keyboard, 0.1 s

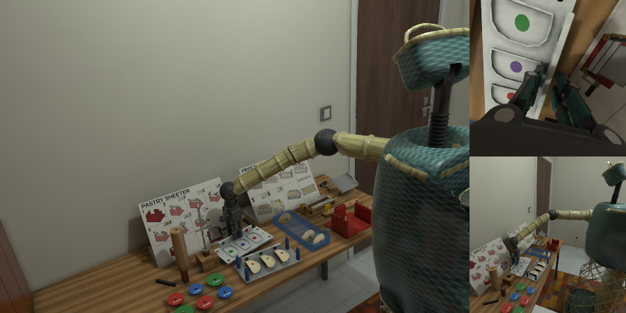R -111 994 1429, 1 100 0, -60 0 80, 26. Base. Camera 1046, -4 39 92, 99 11 0

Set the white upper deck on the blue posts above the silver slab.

> f1
